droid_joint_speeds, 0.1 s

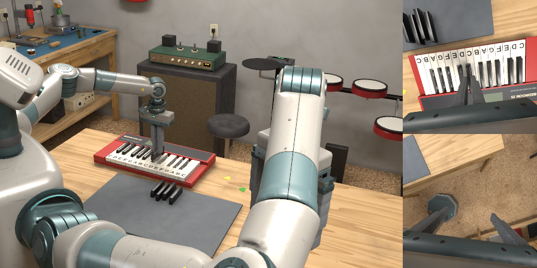R joints 165 72 -128 110 -58 115 -142, 387 -480 1272, 0 0 -100, 0 -100 0, 128. L joints 98 45 -111 70 -79 78 -131, 712 424 936, 0 0 -100, -44 90 0, 11. Torso joints 710. Base. Camera -162 -900 1776, 57 69 -44, 78 -63 2

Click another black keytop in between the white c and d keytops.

[0.00, 0.00, 0.00, 0.00, 0.00, 0.00, 0.00, 0.00, -0.07, -0.01, 0.00, -0.02, -0.02, -0.06, 0.00, 1.00, 0.000, 0.000, 0.000, 0.00]
